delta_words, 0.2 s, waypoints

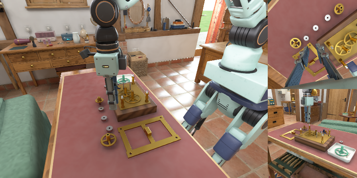R -74 292 402, 0 100 1, 5 -1 100, 26. Base. Camera 428, -1 52 86, 100 1 0

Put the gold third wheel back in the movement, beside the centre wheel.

R left 15 down 43 near 80 tipaway 0 B500500500
